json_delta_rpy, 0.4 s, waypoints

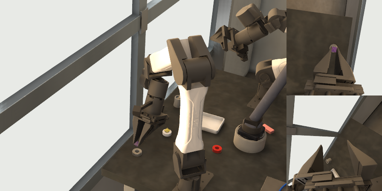R 271 -298 171, 73 6 -68, -46 -69 -56, 75. L 267 258 52, 0 39 -92, 100 -1 -1, 15. Camera -350 1220 955, 45 -71 -54, -83 -55 3

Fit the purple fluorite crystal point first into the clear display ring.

{"left": {"position": {"x": 0.0, "y": 0.0, "z": -14.0}, "rotation": {"roll": -0.1, "pitch": 0.0, "yaw": 0.0}, "grip": 0.18}}
